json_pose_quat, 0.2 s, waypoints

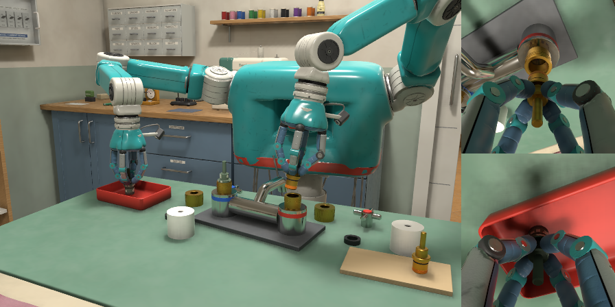R 419 -362 43, 3 -1 -100, 97 24 3, 11, tips 0 -12 123, 12 0 122, 0 13 123, -13 0 123. L 513 70 136, 14 -14 -98, -3 99 -15, 11, tips 0 13 123, 13 0 123, 0 -12 123, -11 0 123. Base. Camera 1262 229 338, -91 -35 -23, -36 93 0
{"right": {"position": [0.419, -0.362, 0.043], "rotation": [0.015, 0.615, 0.789, 0.007], "gripper": 0.011, "thumb": [0.000, -0.012, 0.123], "index": [0.012, 0.000, 0.122], "middle": [0.000, 0.013, 0.123], "ring": [-0.013, 0.000, 0.123]}, "left": {"position": [0.513, 0.070, 0.136], "rotation": [0.070, -0.019, 0.995, -0.072], "gripper": 0.011, "thumb": [0.000, 0.013, 0.123], "index": [0.013, 0.000, 0.123], "middle": [0.000, -0.012, 0.123], "ring": [-0.011, 0.000, 0.123]}, "base": [0.000, 0.000, 0.000]}

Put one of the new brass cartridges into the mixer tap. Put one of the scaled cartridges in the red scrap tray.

{"right": {"position": [0.419, -0.362, 0.042], "gripper": 0.000, "thumb": [0.000, 0.011, 0.108], "index": [-0.016, -0.002, 0.102], "middle": [-0.001, -0.016, 0.102], "ring": [0.018, -0.002, 0.099]}, "left": {"position": [0.513, 0.070, 0.135], "rotation": [0.057, -0.019, 0.997, -0.056], "gripper": 0.000, "thumb": [0.000, -0.007, 0.110], "index": [-0.017, -0.001, 0.101], "middle": [0.000, 0.019, 0.100], "ring": [0.020, -0.001, 0.101]}}
